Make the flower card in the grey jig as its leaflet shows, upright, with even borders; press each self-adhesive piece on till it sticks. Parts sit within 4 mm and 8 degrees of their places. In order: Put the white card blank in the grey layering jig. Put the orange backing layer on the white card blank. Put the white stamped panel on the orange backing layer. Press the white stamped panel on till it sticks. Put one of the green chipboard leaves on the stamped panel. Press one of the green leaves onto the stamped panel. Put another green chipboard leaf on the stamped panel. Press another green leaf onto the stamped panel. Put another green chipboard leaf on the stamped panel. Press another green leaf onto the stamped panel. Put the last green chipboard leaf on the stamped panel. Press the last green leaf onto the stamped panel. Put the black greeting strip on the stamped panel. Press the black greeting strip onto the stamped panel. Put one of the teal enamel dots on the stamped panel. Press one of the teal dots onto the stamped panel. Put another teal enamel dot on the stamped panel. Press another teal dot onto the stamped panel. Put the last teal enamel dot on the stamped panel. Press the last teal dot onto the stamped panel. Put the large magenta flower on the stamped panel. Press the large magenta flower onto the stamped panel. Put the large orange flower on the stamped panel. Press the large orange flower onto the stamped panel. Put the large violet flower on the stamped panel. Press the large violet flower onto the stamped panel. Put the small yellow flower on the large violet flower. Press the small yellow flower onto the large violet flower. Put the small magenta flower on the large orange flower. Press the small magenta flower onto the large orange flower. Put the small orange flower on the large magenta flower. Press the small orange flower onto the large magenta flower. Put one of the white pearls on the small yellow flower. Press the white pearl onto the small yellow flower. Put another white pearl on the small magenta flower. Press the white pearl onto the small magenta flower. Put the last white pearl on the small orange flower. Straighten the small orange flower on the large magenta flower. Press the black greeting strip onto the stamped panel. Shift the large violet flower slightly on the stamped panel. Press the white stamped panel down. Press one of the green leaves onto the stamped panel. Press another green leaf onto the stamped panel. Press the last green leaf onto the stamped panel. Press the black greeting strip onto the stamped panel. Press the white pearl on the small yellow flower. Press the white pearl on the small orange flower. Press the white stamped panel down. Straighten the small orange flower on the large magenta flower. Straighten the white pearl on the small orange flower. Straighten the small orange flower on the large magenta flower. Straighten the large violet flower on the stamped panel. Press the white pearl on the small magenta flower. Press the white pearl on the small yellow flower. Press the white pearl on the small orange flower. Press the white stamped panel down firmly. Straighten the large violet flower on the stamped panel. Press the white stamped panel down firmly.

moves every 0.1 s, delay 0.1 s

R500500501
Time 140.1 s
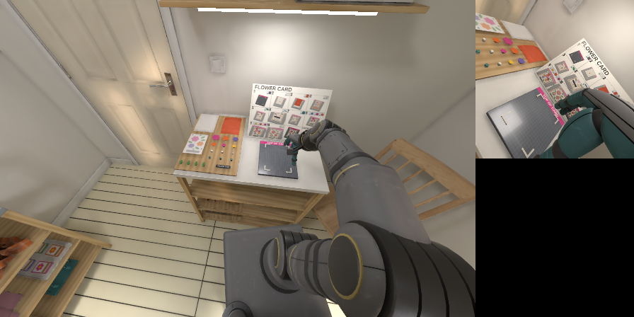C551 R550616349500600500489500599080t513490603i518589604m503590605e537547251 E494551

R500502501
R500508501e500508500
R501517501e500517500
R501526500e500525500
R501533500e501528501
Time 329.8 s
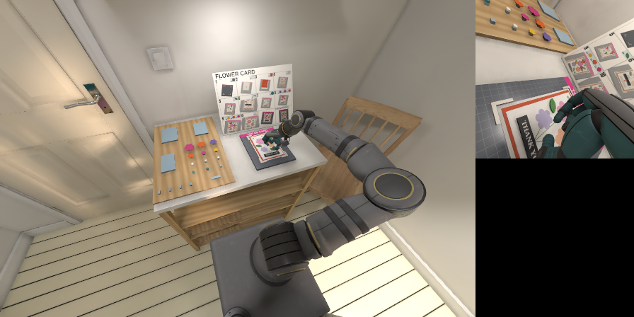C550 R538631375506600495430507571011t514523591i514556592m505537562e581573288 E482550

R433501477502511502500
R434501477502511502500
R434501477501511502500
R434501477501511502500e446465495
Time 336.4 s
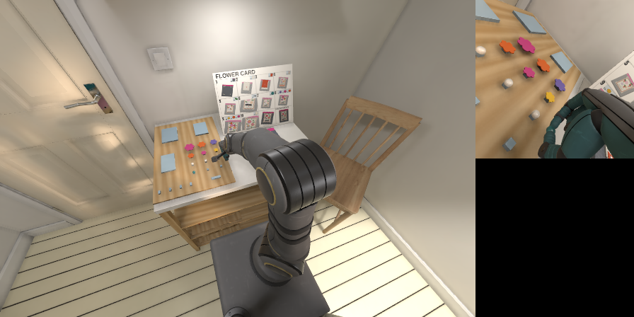C550 R487635371499600504463496593002t515526590i516545592m505537555e520545283 E482550

R548500540
R548500540501502501500
R548499539
R548499539501502500500
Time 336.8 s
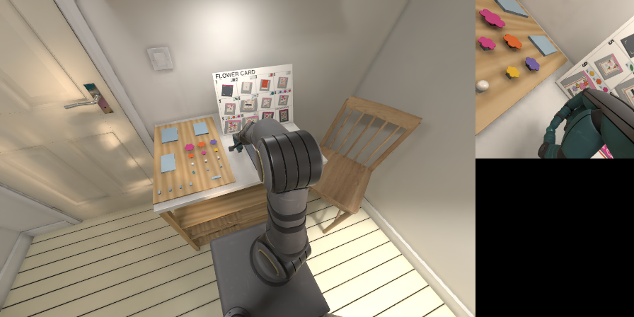C550 R502635383498600504465496594002t515526590i516545592m505537555e520547291 E482550

R548500539
R548500539e500515533
R547500538500502500500
R546500537t499502499i501495497m500501499
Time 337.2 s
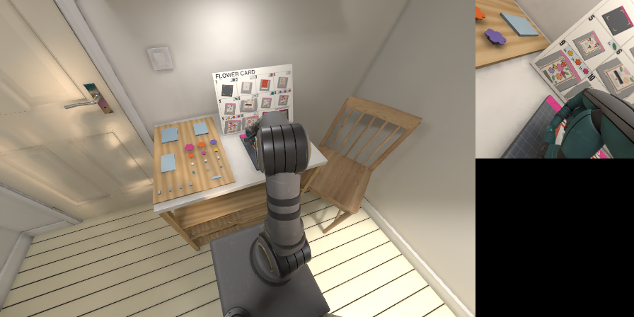C550 R515635394498600504467496594002t515526590i516545592m505537555e520551301 E482550

R543500535
R536500529
R526501522501501500500
R516505513
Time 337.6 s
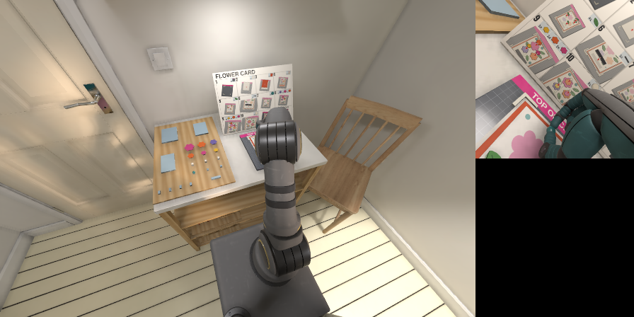C550 R531636403498600503468496595002t514526590i516545591m505538554e523558308 E482550

R508508507
R503508502
R501505501
hold
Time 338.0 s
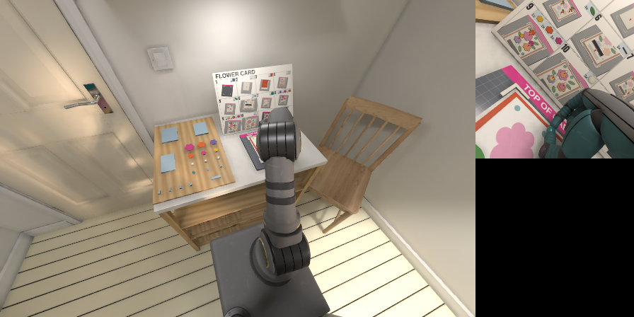C550 R534638406498600504469495595002t514526590i516545591m505538554e525560312 E482550

Ri501496498
hold
hold
R500502500
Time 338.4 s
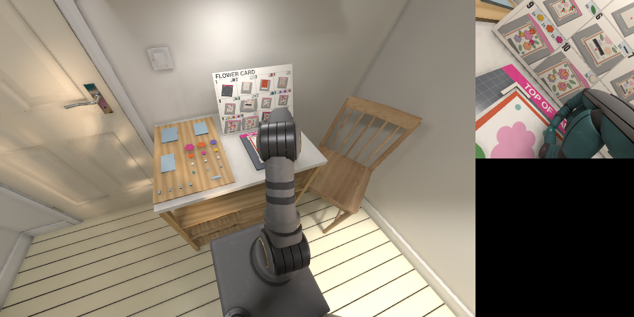C550 R534638406498600504469495595002t514526590i516545591m505538554e525560312 E482550

R500504500
R500506500
R500505500i500497498
R500504500t500501500i500499500
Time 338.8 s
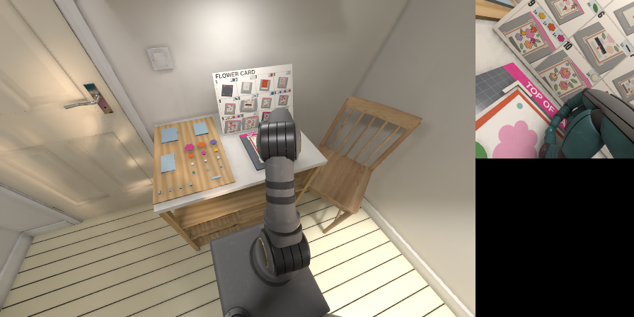C550 R534639406498600504469495595002t514526590i516545591m505538554e525561312 E482550

Rt500499500i500501500
Rt500498500i500501500
Rt500497500i500502500
Rt500497500i500503500
